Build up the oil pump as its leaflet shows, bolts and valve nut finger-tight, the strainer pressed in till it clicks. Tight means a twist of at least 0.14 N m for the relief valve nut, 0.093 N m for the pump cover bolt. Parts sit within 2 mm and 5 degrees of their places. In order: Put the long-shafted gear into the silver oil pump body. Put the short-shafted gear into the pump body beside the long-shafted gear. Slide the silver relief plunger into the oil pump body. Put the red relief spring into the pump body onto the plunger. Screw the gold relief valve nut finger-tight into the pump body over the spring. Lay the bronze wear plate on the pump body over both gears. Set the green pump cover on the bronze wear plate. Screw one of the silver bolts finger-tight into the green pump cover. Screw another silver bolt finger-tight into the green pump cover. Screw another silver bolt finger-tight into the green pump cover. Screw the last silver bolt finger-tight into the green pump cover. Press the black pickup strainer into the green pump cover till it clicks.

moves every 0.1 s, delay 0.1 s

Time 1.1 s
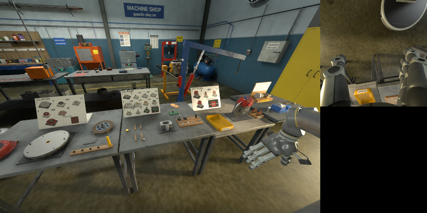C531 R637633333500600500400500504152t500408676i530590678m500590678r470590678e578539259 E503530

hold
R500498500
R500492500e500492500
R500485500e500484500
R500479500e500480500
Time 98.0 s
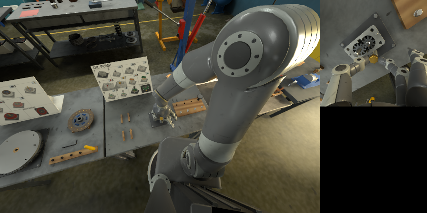C560 R501678329500600500596500473026t500474676i530602673m500524678r470600675e537525290 E508560

R501500500500448500500t500496500i500516489r500513492
R500500500500446500500i500516489m500503500r500514491e512502507
R499500500500446500500i500513490r500513491
R500500500500447500500i500509493r500510492
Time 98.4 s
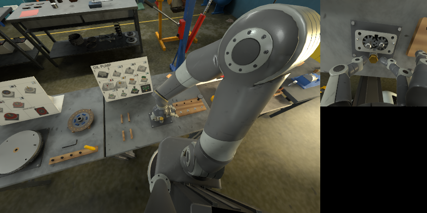C560 R501678329500600500585500552034t500470676i530618662m500528678r470615665e541526293 E508560

R500500500500447500500r500509492
R500500500500451500500r500506494e515504509
R500500500499470500500i500501499r500504496
R501500500499490500500
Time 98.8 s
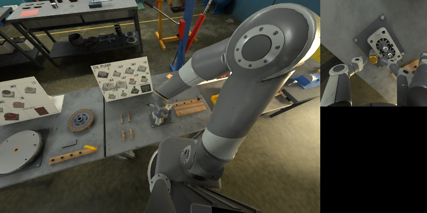C560 R501678329500600500534500594035t500470676i530624658m500528678r470623658e546528296 E508560

hold
hold
R500500500500478500500t500504500m500496500
R500500500500458500500r500501500
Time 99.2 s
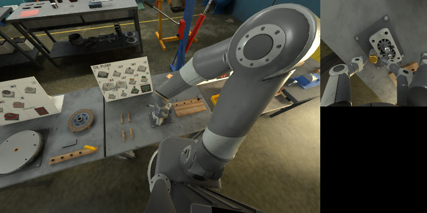C560 R501678329500600500509500600032t500471676i530624657m500527678r470624657e547528297 E508560

R500500500500470500500t500504500m500496500
Rt500504500m500496500
Rt500504500m500496500
R500500500500505500500t500504500m500496500
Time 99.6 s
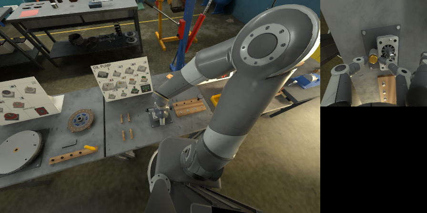C560 R501678329500600500492500600024t500475676i530624657m500522678r470625657e549529298 E508560

R500500500500524500500t500499500m500496500
R500500500500544500500t500501500m500499500
R500500500500552500500t500505498i500498502m500492497r500498501
R500500500500554500500t500512496i500493506m500485494r500495505e489496492
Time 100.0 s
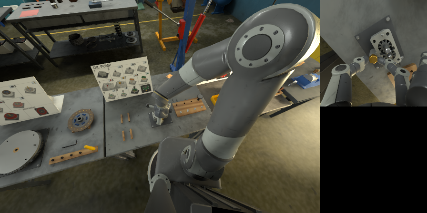C560 R501678329500600500547500588023t500475676i530624657m500521678r470624657e544527295 E508560

R501500500500554500500t500515494m500479491r500493506
R501500500501553500500t500514495i500492506r500492506
R500499499501553500500t500514495i500492506r500492506
R500499499500554500500i500492506r500492506
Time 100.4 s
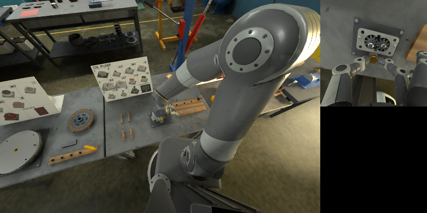C560 R501678329500600500597500524019t500477675i530615664m500519677r470615664e539526291 E508560

R500500500500553500500i500492505m500480492r500492505
R500500500500549500500i500492505r500492505e494499497
R500500500500530500500i500492505r500492505
R500500500500510500500i500492505r500492505
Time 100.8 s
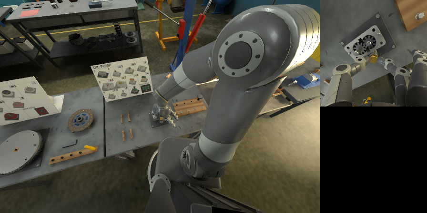C560 R501678329500600500591500458018t500478675i530606671m500519677r470606670e536525290 E508560

Ri500492505r500492505
Rt500508497i500494503m500486495r500493504
Rt500504499i500497501m500492498r500497501
Rt500502499i500502499m500497499r500502499
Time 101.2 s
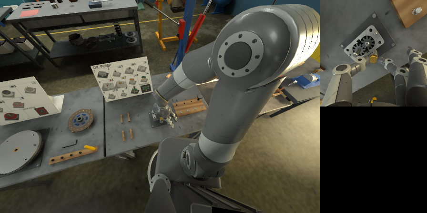C560 R501678328500600500590500457019t500478675i530598675m500520678r470598675e536525289 E508560

R500500500500499499500t500499500i500504498m500501500r500504498
Rt500498500m500502500r500504498
R500500500500496500500t500497500m500503500
R500500500500476500500t500496500m500504500
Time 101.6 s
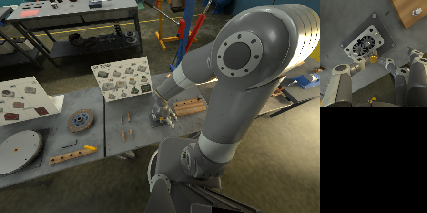C560 R501678328500600500592500460024t500476675i530601674m500522678r470602673e536525289 E508560

R500500500500456500500t500494500i500512493m500505500r500511493
R500500501500448500500t500496500i500516490r500516490
R500500501500447500500i500518487m500503500r500516489e513503508
R500500500499446500500i500512490r500513490
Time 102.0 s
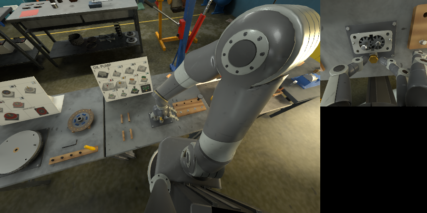C560 R501678329500600500594499533033t500471675i530616664m500527678r470616664e540526292 E508560

R501500500499446500500t500499500i500508493r500508493
R500500500500447501500i500508493
R500500500500451501500i500508493r500503497
R500500500500470500500i500505496
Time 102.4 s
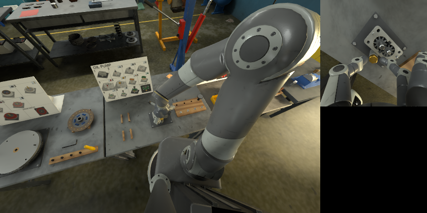C560 R501678329500600500541500591034t500470675i530623659m500528678r470623658e545527295 E508560

hold
hold
hold
R500500500500477500500t500503500m500496500
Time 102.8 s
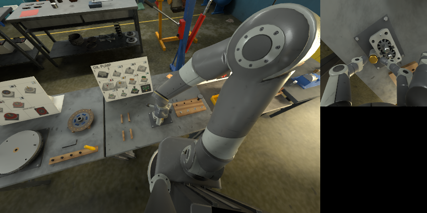C560 R501678329500600500533500594035t500470675i530625657m500528678r470624657e545528295 E508560

R500500500500457500500t500504500m500495500e514505509
R500500500500470500500
Rt500504500m500495500
R500500500t500504500m500495500
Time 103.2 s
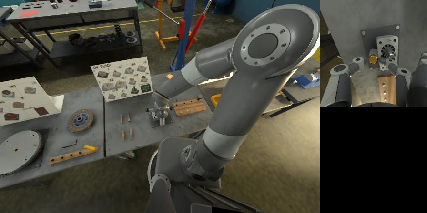C560 R500678329500600500492500600026t500474675i530625657m500523678r470624657e549529298 E508560

R500500500500505500500m500495500
R501500500500523500500t500499501m500495500
R501500500500543500500t500502499i500499501m500495498r500499501
R500500500500551500500t500508497i500496504m500487495r500495504
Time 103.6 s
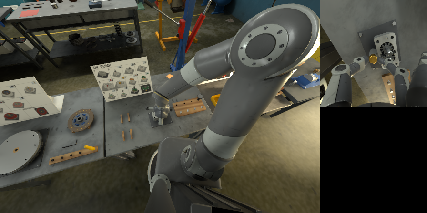C560 R501678329500600500527500596022t500475676i530625657m500520679r470624657e546528296 E508560

R500500500500552500500t500514495i500493506m500480491r500493506
R500500499500552500500t500514495i500492507m500479491r500492506e490497494
R500499499500552500500i500490508r500492506
R500499500500552500500i500492506m500479491r500492506
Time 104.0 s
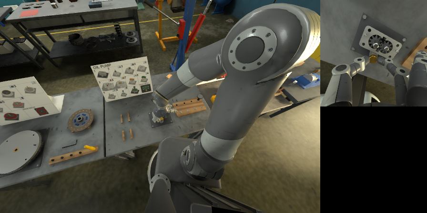C560 R501678329500600500588500547019t500477675i530616665m500519678r470616663e541526292 E508560

R500500500500552500500r500492505
R500499500500552500500i500495503r500492505
R500499500500548500500t500513496r500492505
R499500500500529499500r500492505
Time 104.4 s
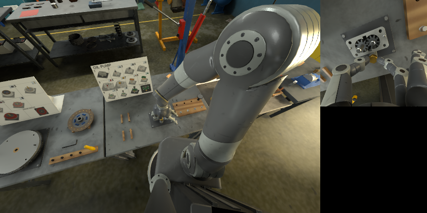C560 R501678329499600500595500470018t500477675i530608670m500519678r470607669e536525290 E508560

R499500500500509499500i500496502r500492504
R500500500500501500500t500512496i500494503r500492504
R500500500i500494504m500478491r500493504
Ri500494503r500495503
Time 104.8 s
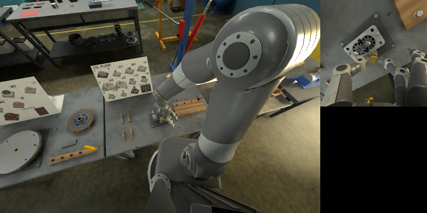C560 R501678329500600500592500462018t500478675i530603673m500519678r470598674e535525289 E508560

hold
Ri500498501
Rt500506498i500502499m500489496
Rt500501500m500499500r500501499
Rt500498500m500501500
R500500500500499500500t500497500m500502500
R500500500500489500500t500496500m500503500r500501500
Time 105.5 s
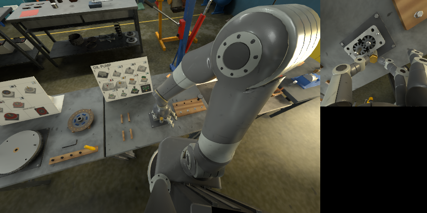C560 R501678329500600500593500463022t500476675i530601674m500521678r470596675e535525289 E508560

R500500500500472500500t500493500i500507496m500507499r500509496e507501505
R500500500500460500500t500495501i500515490m500507500r500515492
R501501501500457500500i500516490m500505500r500517490
R500501500500456500500i500514490r500516489
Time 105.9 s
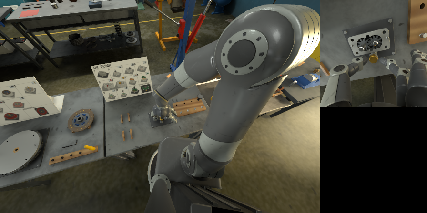C560 R501678329500600500599500516034t500471676i530613666m500528678r470609669e538526291 E508560

R499500500500456500500t500499500i500511492r500514489
R500499500500467500500i500507494r500511492
R501500500500485500500
Ri500502498
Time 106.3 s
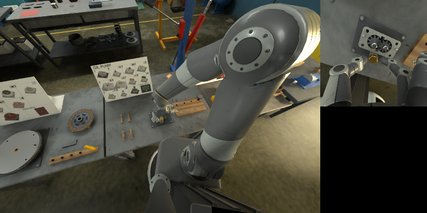C560 R501678329500600500580500560035t500470676i530622660m500528678r470624658e541526293 E508560

R500500500i500504497r500501499
hold
R500500500500505500500i500503498e503501501
R500500500500512500500
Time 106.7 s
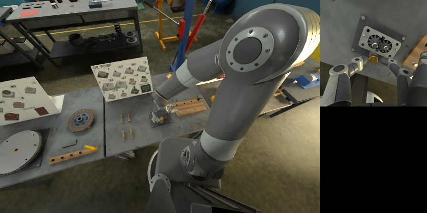C560 R501678329500600500583500556035t500470676i530625656m500528678r470624657e541526293 E508560

R500500500500516500500
R500500500500517500500
R500500500500517500500
R500500500500517500500
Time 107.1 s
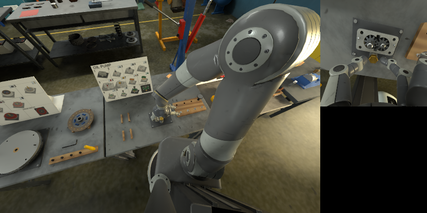C560 R501678329500600500594500535035t500470676i530624658m500528678r470624657e540526292 E508560

R500500499500517500500
R500500499500517500500
R500500500500517500500
R500500500500517500500
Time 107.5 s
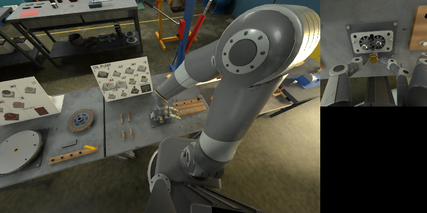C560 R501678329500600500600500509035t500470676i530624658m500528678r470624657e538526291 E508560

R500500500500516500500
R500500500500516500500
R500500500500513500500
R500500502501506500500
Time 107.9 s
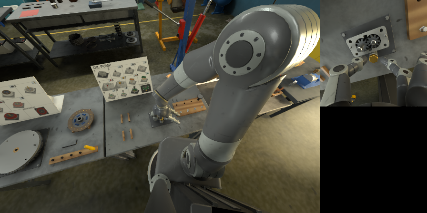C560 R501678328500600499599500485035t500470676i530624658m500528678r470624657e537526291 E508560

hold
hold
Rt500503500m500496500
Rt500504500m500495500
Rt500504500
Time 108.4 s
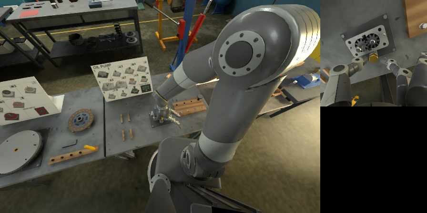C560 R501678329500600500599500484030t500472675i530624658m500526678r470624657e537526290 E508560

Rt500504500m500495500
Rt500504500m500495500
Rt500504500m500495500
Rt500504500m500499500
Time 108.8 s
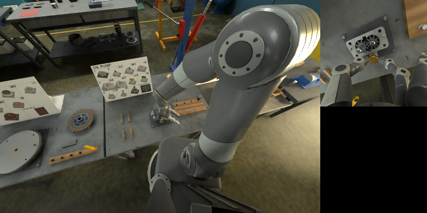C560 R501678329500600500599500484021t500476676i530624658m500521678r470624657e537526290 E508560

Rt500501501m500501500
Rt500506498i500499500m500488496r500497502
Rt500513495i500496503m500476490r500493506
Rt500519491i500492506m500467484r500493506
Rt500519492i500493506m500469485r500492506
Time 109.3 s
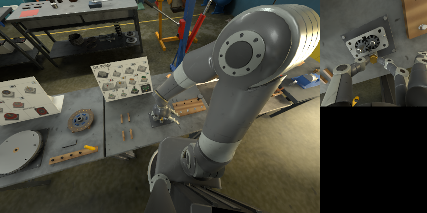C560 R501678329500600500599500484017t500478675i530616665m500519677r470619661e536526290 E508560

R500500500500501500500t500519492i500495504r500492506
Ri500497502m500469486r500492506
Ri500497502r500492505
R500500500500501500500r500492505
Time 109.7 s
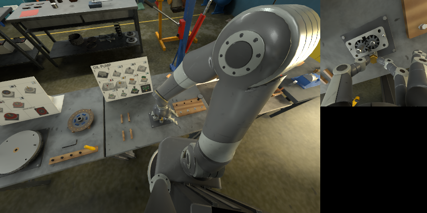C560 R501678329500600500599500483017t500479675i530609669m500519677r470610668e537526290 E508560

R500500500500503500500i500497502r500492505
R500500500500510500500r500492505
R500500499500519500500r500492504
R500500499500523500500
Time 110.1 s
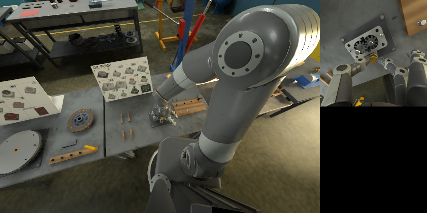C560 R501678329500600500595500468017t500479675i530607671m500519678r470601674e536525289 E508560

R500500500500523500500r500496502
R500500500500523500500r500496502
R500500499500524500500
R499501499499524500500
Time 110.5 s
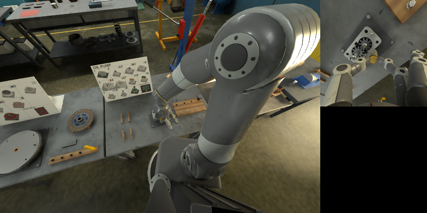C560 R501678329500600501577500437016t500479675i530607671m500518678r470595676e534525288 E508560

R499501500499522500500e490500498
R499503500500514500500t500513495m500476489r500501499
Rt500506499i500502499m500485494r500504498
Rt500504499i500503498m500484494r500506497
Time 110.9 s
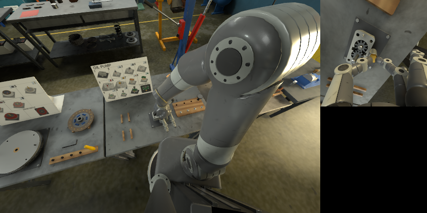C560 R501677329500600500563501422006t500485672i530607671m500515676r470595676e531524286 E508560

Rt500505499i500504497m500483493r500506497
Ri500504497r500505498
R499504501t500501500i500505496m500490496r500509495
Rt500491502i500513490m500503500r500516490
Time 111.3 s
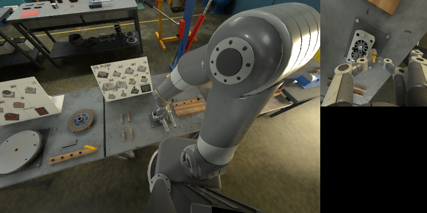C560 R501677328500600500563500422006t500486672i530608670m500515676r470603672e532524286 E508560

Rt500485503m500512501r500516489
Rt500483504m500514502r500516489
Rt500482504m500515502r500511491
Rt500484503i500505496m500507501
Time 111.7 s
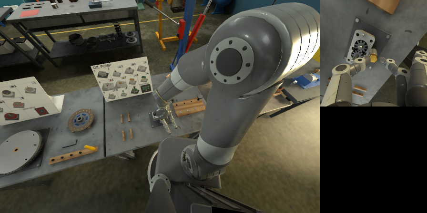C560 R501678328499600501562501422027t500477674i530617664m500527678r470621660e532524286 E508560

Rt500485503i500505496m500501500
Rt500485503i500505496
R497502504499498499500t500485503i500505495m500498500
R497502504499492499500t500485503i500504496
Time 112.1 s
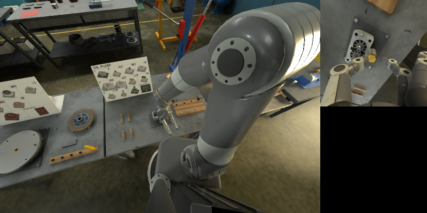C560 R501678328499600501562501422033t500473675i530621660m500529678r470624657e532524286 E508560

R497502505499483499500t500485503
R497502505499470499500t500485503i500505496
R497502505499459499500t500486502
R499502503499455499500t500491501
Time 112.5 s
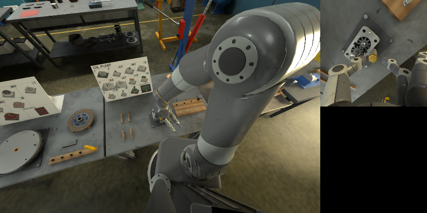C560 R501678329499600501589501454044t500461678i530623658m500528678r470625657e533525287 E508560

R500501500499454499500t500503499i500501499
R500500499500454499500t500509498
R500500500500455500500t500511498
R501500500499456500500t500509499
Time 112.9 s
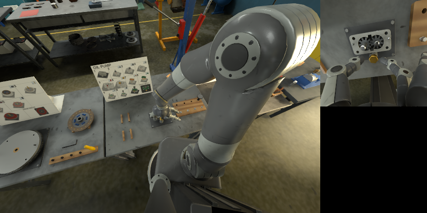C560 R501678329500600500597500524040t500465676i530625657m500528678r470625657e536525289 E508560

R501500501500459500500
R500500501500475500500t500502500
R500500500500492500500
hold
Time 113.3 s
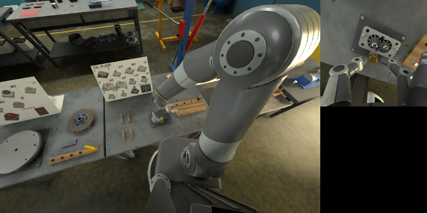C560 R501678329500600500580500560035t500470676i530625657m500528678r470625657e537526290 E508560

hold
R500502500500506500500t500505500m500496500
R500504500500511500500
R500504500500508500500t500505500m500496500
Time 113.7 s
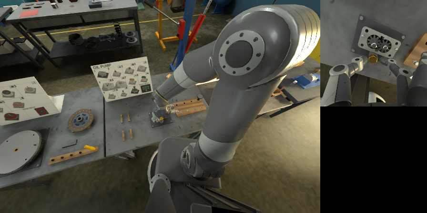C560 R501679329500600500585500553030t500472676i530625657m500526678r470625657e536526291 E508560

R500502499500503500500t500505500m500496500
R500500499500501500500t500505500m500496500
R500499500500501500500t500505500m500496500
Rt500500499m500496500
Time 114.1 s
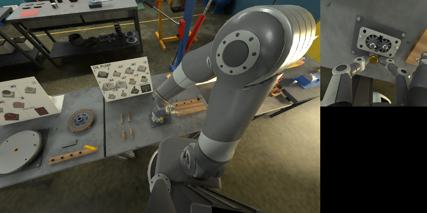C560 R501679329500600500587500550022t500476676i530625657m500522678r470625657e536526291 E508560

R500500500500502500500t500499499m500499500
R501500500500510500500t500509497i500497502m500489496r500497502
R500500500500519500500t500517494i500494505m500478491r500493506
R500500500500523500500t500523491i500493506m500470486r500493506
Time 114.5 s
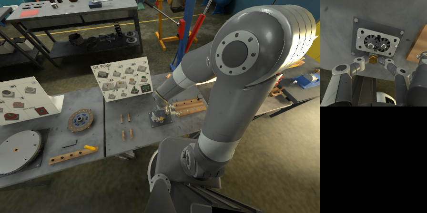C560 R501680329500600500593500536019t500477676i530622659m500520677r470622659e535526291 E508560

R500500500500523500500i500492506r500492506
R500500500500523500500i500492506r500492506
R501500500500524500500i500492506r500492506
R501500498500525500500i500492505r500492505
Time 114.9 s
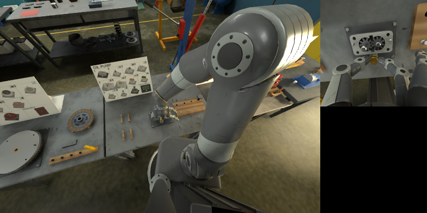C560 R501680329500600500600500502019t500477676i530613666m500520678r470613666e533526289 E508560

R501500497500523500500i500492505r500492505
R501500499500514500500i500492505r500492505
R501500501500506500500i500492505r500492505
Ri500492505r500492504
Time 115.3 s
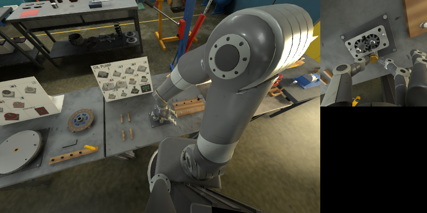C560 R501679328500600500598500481019t500478675i530604672m500520678r470603672e533525289 E508560

Ri500494503r500493504
Rt500516494i500498501m500477490r500497502
R501498502t500505498i500502499m500492497r500502499
R501495502t500499500i500504498m500501500r500504498
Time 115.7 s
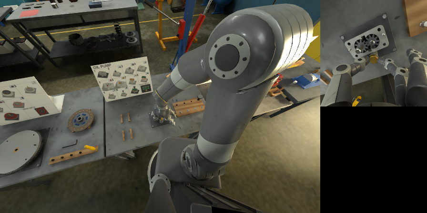C560 R501679328500600499598500481020t500477676i530599675m500520678r470598675e533525289 E508560

Rt500498500m500502500
R501497502501500500500t500497500m500503500
Rt500496500m500504500
R500500500t500494500i500511493m500506500r500512493
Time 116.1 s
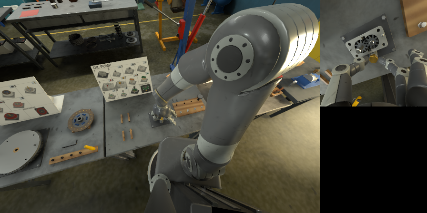C560 R501678329500600500598500480026t500474676i530602673m500524678r470601673e533525288 E508560

Rt500496500i500515490r500516490
Ri500516489m500503500r500518487
R500498500t500496500i500514490m500503500r500510492
R501487502500498500500t500497500i500509492r500508493
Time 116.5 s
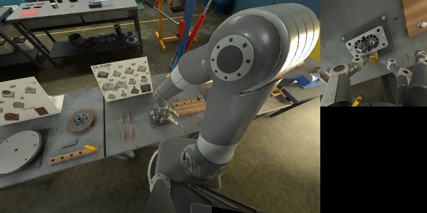C560 R501678328500600500598500480035t500470676i530618662m500528678r470619662e533525287 E508560

R501475505500495500500i500506495m500502500r500506495
R504467516500492500500
R507466529500490500500
R509472541499489500500
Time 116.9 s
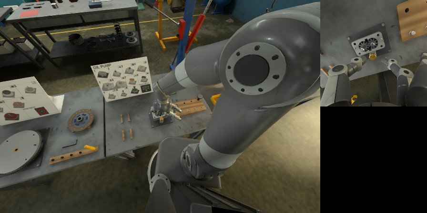C560 R502665336500600501600500492039t500468676i530624657m500530678r470625657e536522278 E508560

R511481548499488500500
R512490551499488500500
R513495552500488500500e509511534
R513498552501488500500e510513536
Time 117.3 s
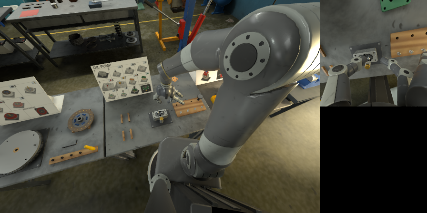C560 R508659358500600499599500510039t500468676i530624657m500530678r470625657e539525290 E508560

R513501552501488500500e509515537
R512503552501488500500
R512505552501489500500
R513507552501489500500
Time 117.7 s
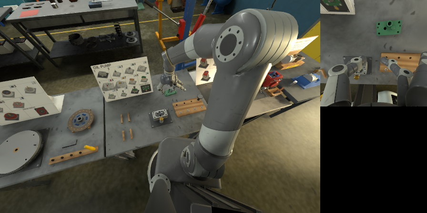C560 R513660381500600499596500528039t500468676i530624657m500530678r470625657e543533306 E508560

R512509551501488500500
R512510551501488500500
R512511551501489500500
R512512550501489500500
